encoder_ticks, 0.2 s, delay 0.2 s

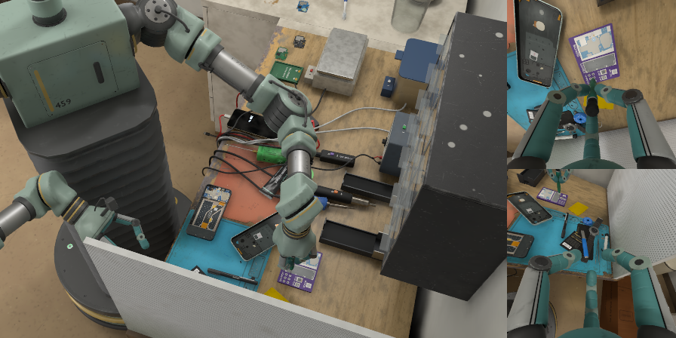R joints 78 31 -126 142 15 -94 -131, 411 -30 141, 71 50 -50, 49 -86 -15, 36, tips 0 -26 146, 23 13 147, -22 12 146. L joints 60 36 -56 77 105 -122 -50, 572 287 93, 0 0 -100, 57 82 0, 7, tips 0 14 146, 10 -5 147, -8 -3 146. Torso joints 377. Base. Camera 1015 -79 1259, -50 29 -82, 48 87 1
2930,2403,611,3667,2218,976,560,36,0,-26,146,23,13,147,-22,12,146,2735,2457,1412,2929,3244,656,1474,7,0,14,146,10,-5,147,-8,-3,146,377,0,0,2048

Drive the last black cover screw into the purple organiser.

2930,2403,611,3667,2218,976,560,36,0,-25,146,22,13,146,-22,12,146,2727,2455,1414,2925,3233,665,1466,17,0,-14,128,-11,14,129,11,15,130,377,0,0,2048
